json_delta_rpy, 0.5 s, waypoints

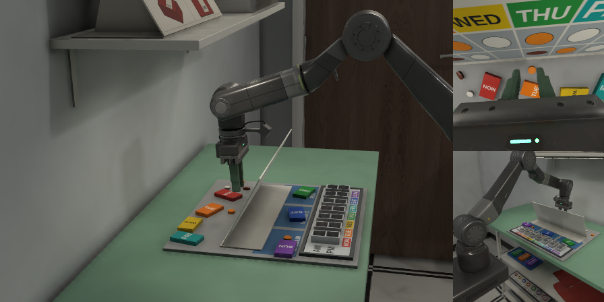R 709 -43 85, -7 0 -100, 1 100 0, 27. Base. Camera 350 1448 645, 24 -93 -29, -97 -24 -3

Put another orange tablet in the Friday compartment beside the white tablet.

{"arm": {"position": {"x": 18.3, "y": 6.2, "z": -48.8}, "rotation": {"roll": -0.4, "pitch": 3.4, "yaw": 0.1}}}
